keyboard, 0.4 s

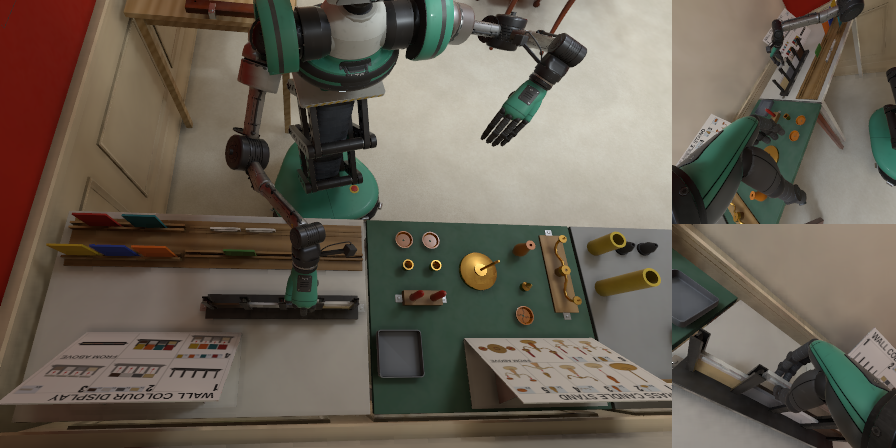R 23 958 143, -2 100 -7, -3 -7 -100, 8, tips 15 34 124, 24 57 125, 7 58 125, -10 43 56, -22 42 51. L 517 775 595, -1 100 0, 63 1 77, 90, tips 15 6 125, 21 -99 125, 4 -99 125, -12 -100 122, -28 -100 105. Base. Camera 1083, 10 93 35, 99 -10 0

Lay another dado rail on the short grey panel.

R> f17 s1 x8
